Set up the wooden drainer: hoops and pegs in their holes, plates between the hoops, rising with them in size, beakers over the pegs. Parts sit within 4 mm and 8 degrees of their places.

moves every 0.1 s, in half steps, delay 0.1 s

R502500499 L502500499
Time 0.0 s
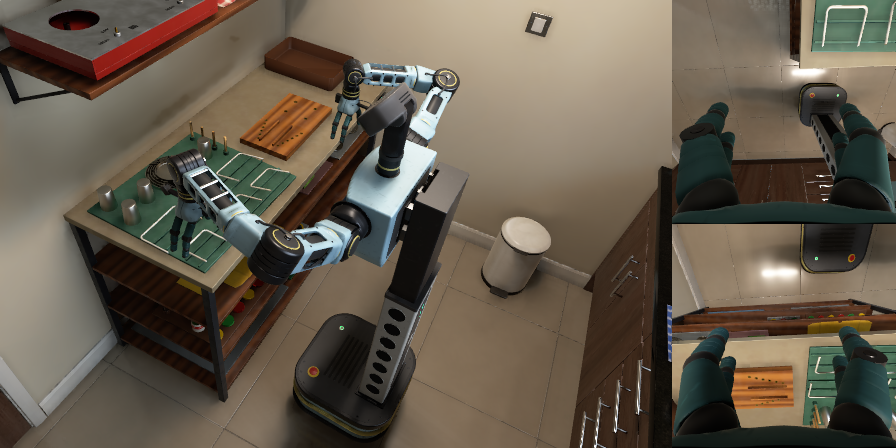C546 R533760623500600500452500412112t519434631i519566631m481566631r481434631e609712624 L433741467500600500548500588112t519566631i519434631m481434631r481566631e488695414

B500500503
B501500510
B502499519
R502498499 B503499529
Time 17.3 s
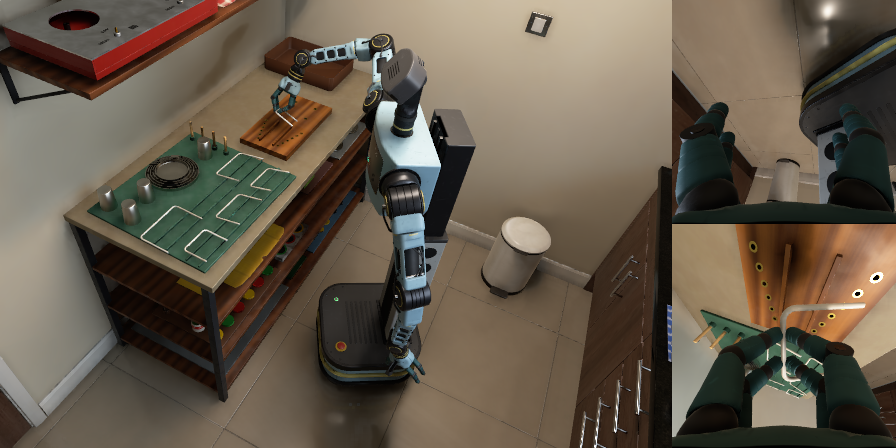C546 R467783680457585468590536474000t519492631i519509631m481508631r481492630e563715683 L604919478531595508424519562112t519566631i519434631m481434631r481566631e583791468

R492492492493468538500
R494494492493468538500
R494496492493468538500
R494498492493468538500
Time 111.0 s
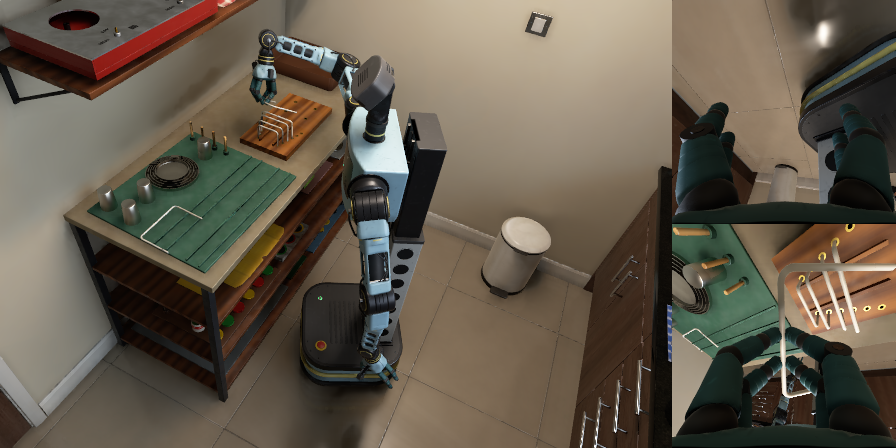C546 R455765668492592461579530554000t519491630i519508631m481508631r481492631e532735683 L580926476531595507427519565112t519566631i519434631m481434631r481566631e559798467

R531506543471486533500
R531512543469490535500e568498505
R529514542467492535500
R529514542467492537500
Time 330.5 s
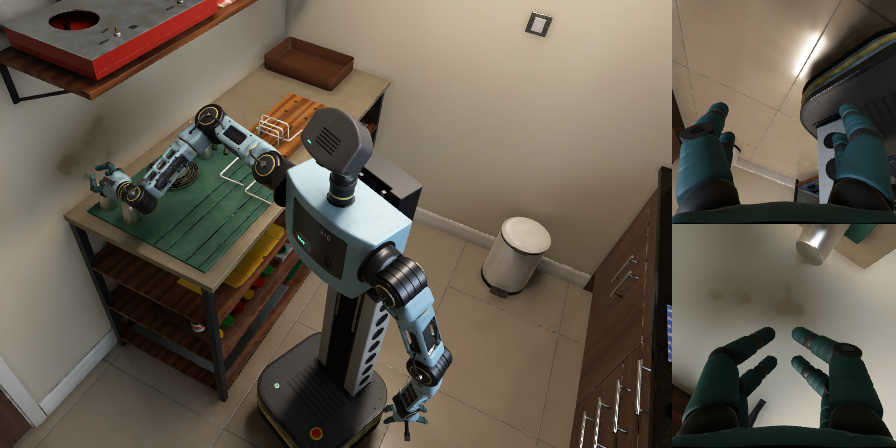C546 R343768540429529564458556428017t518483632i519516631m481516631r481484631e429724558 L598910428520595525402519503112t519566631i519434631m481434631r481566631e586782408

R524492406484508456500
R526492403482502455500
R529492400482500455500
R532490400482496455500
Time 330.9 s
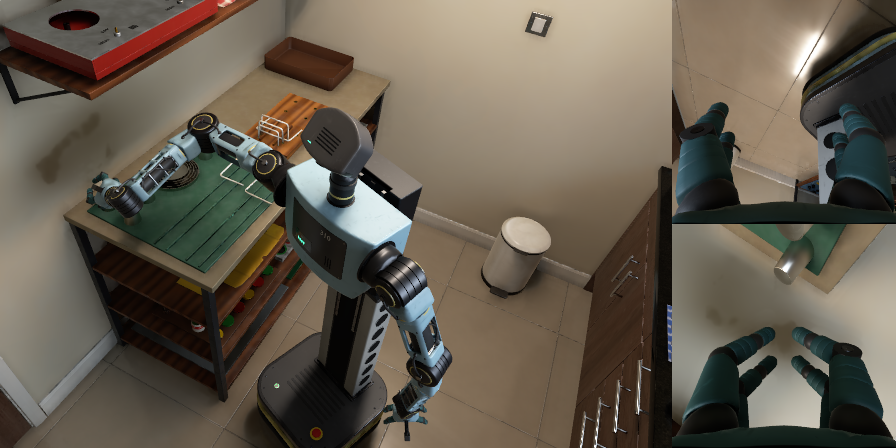C546 R346768526439549563469558425017t518483632i519516631m481516631r481484631e423727551 L598910428520595525402519503112t519566631i519434631m481434631r481566631e586782408

R536490398481492457500
R539490398481488457500e472504452
R541490397483486458500
R541488397481482459500
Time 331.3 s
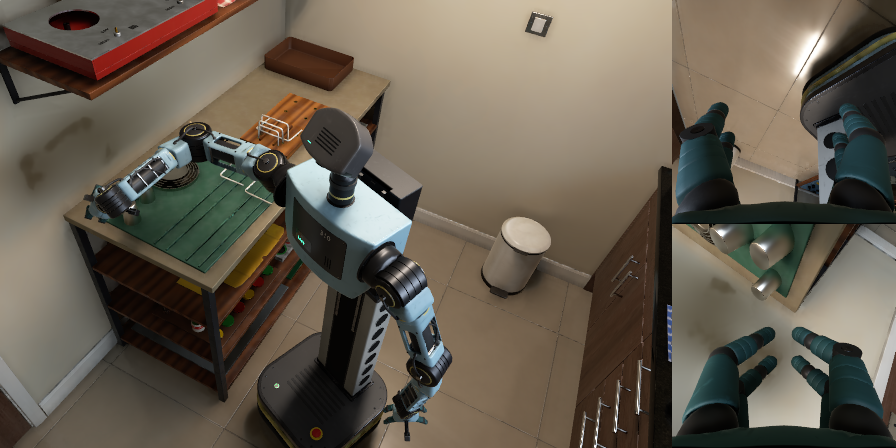C546 R352767509452569554487555417017t518483632i519516631m481516631r481484631e418729543 L598910428520595525402519503112t519566631i519434631m481434631r481566631e587782408

R545488400481480459500
R548488402483476461500
R551488405482474462500
R552488406482472465500
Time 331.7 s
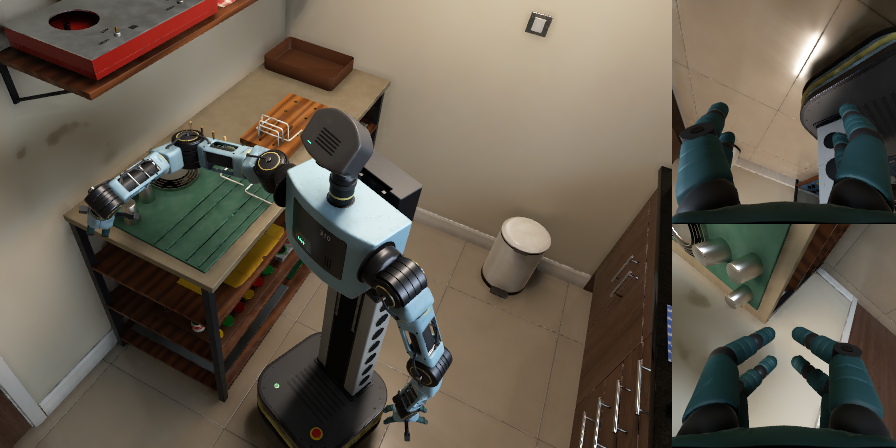C546 R360766489465585539512545412017t518483632i519516631m481516631r481484631e415730535 L598910428520595525402519503112t519566631i519434631m481434631r481566631e587782408

R553486409482470465500
R553488412482468465500
R556488417482468468500e491494467
R550490435484472475500e492484475
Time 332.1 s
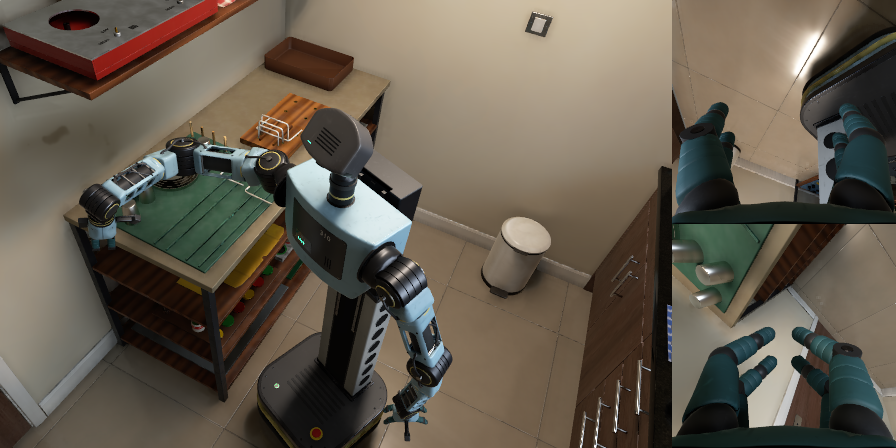C546 R368764475476593526532533412017t518483632i519516631m481516631r481484631e413730528 L598910428520595525402519503112t519566631i519434631m481434631r481566631e587782408

R534492461490482484500
hold
R505498497
hold
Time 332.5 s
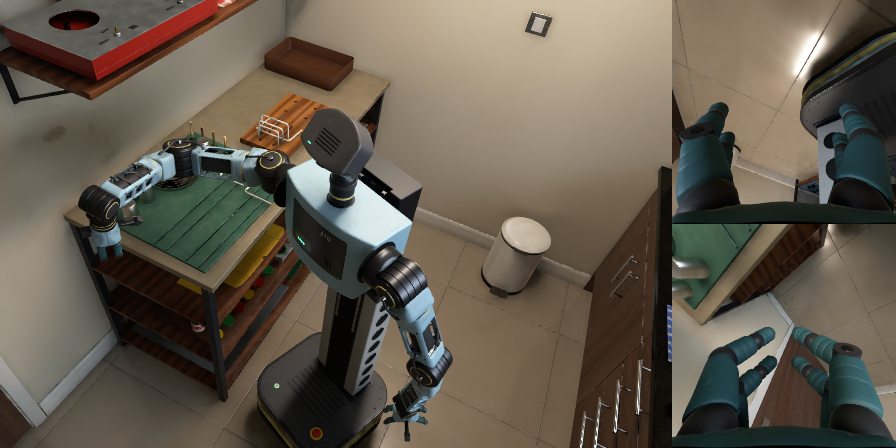C546 R373763468482597519544525414017t518483632i519516631m481516631r481484631e412728526 L598910428520595525402519503112t519566631i519434631m481434631r481566631e587782408

hold
hold
hold
R502500504
hold
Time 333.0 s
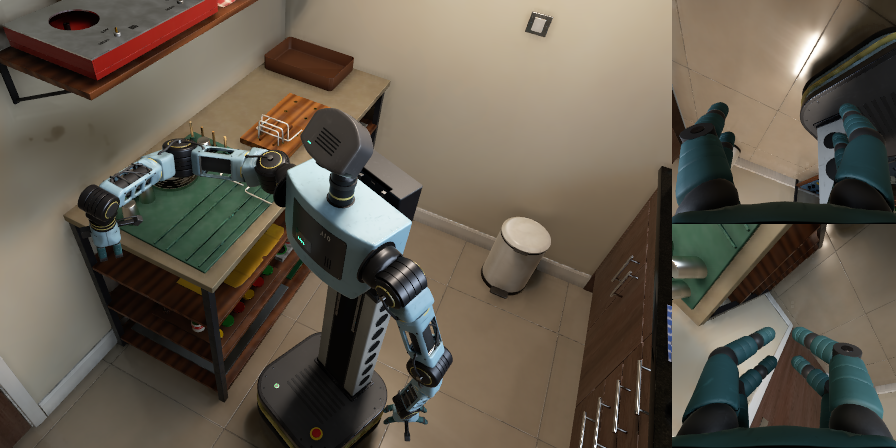C546 R373763468482597519544525414017t518483632i519516631m481516631r481484631e412728526 L598910428520595525402519503112t519566631i519434631m481434631r481566631e587782408

hold
hold
R522494479496488492500
R542490454490476484500e495490483
R559488437486466476500e495488478
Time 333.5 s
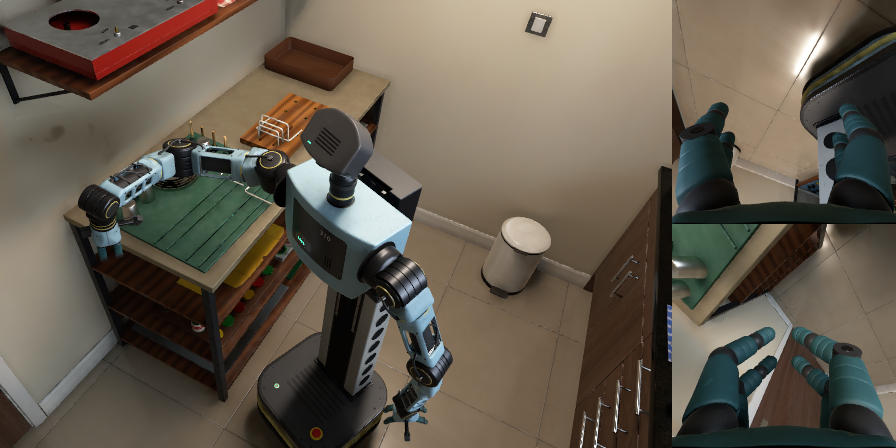C546 R374763467484597517547523415017t518483632i519516631m481516631r481484631e412728525 L598910428520595525402519503112t519566631i519434631m481434631r481566631e587782408

R564488433483464473500
R566490437483462473500
R568492444483460476500
R569496450483460476500
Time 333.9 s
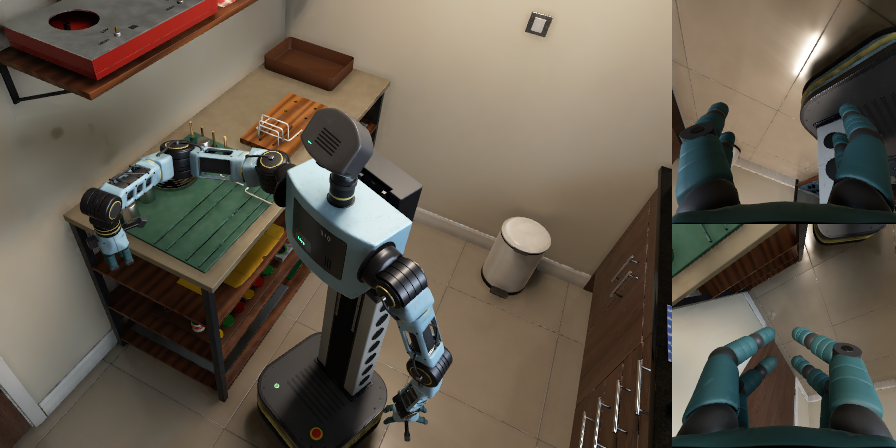C546 R385762456495600506566508425017t518483632i519516631m481516631r481484631e411727522 L598910428520595525402519503112t519566631i519434631m481434631r481566631e587782408

R570496454483460479500
R569496455483460479500
R565496460485462480500
R552498467487470484500
